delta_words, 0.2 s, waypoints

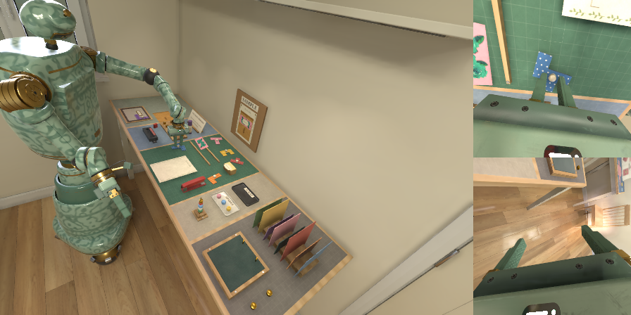R -279 633 469, 60 67 -44, 36 -72 -60, 110. L -235 751 1075, 0 100 0, -87 0 -49, 21. Base. Camera 777, 9 59 80, 99 -15 0

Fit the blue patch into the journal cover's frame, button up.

R right 0 tipaway 0 L left 1 down 9 tipaway 0 B500499500
